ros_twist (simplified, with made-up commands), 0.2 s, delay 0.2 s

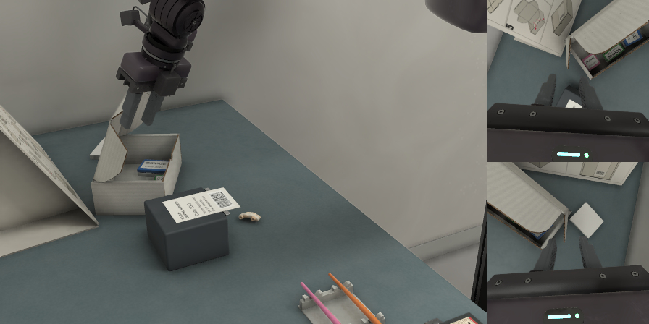R 680 -164 207, 44 4 -90, 52 -83 22, 36. L 705 105 212, 39 -17 -90, -75 -63 -20, 36. Base. Camera 634 1098 614, -9 -89 -45, -99 12 -3

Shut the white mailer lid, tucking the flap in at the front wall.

right_twist: {linear: {x: 0.000, y: 0.000, z: 0.000}, angular: {x: 0.00, y: 0.00, z: 0.00}}
right_gripper: {position: 0.036}
left_twist: {linear: {x: 0.005, y: -0.004, z: 0.001}, angular: {x: 0.00, y: 0.00, z: 0.00}}
left_gripper: {position: 0.036}
cmd_vel: {linear: {x: 0.000, y: 0.000}, angular: {z: 0.00}}
